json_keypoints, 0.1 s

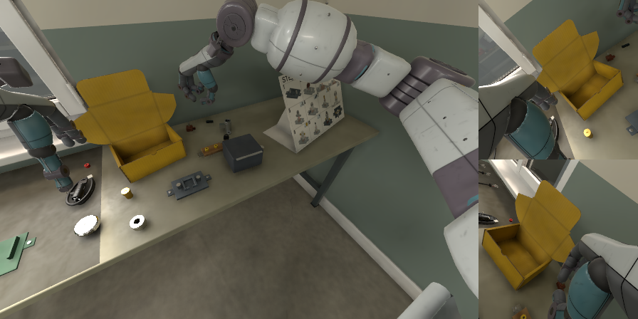R 773 -159 222, 6 4 -100, 81 58 7, 5, tips 24 40 133, 27 76 135, 9 54 93. L 628 158 240, 0 0 -100, -100 0 0, 119, tips 22 14 152, 30 -130 154, 6 -130 154. Base. Camera 249 -37 484, 63 -32 -71, -46 -89 0
{"right": {"points": [765.7, -164.2, 341.6, 762.4, -166.3, 221.0, 782.9, -151.5, 222.8], "thumb": [24.2, 39.5, 133.3], "index": [26.6, 76.2, 134.8], "middle": [8.6, 54.3, 93.0]}, "left": {"points": [628.3, 158.4, 360.2, 558.7, 158.4, 240.3, 697.7, 158.4, 240.2], "thumb": [21.5, 13.6, 151.9], "index": [29.9, -129.6, 153.6], "middle": [5.8, -130.1, 154.5]}, "base": [0.0, 0.0, 0.000]}

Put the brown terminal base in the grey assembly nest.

{"right": {"points": [777.4, -165.7, 333.6, 774.1, -167.8, 213.0, 794.4, -152.9, 214.8], "thumb": [24.1, 39.8, 133.3], "index": [26.6, 76.3, 134.8], "middle": [8.8, 54.4, 93.4]}, "left": {"points": [628.3, 158.4, 360.1, 558.6, 158.4, 240.2, 697.6, 158.4, 240.0]}, "base": [0.0, -0.1, 0.000]}
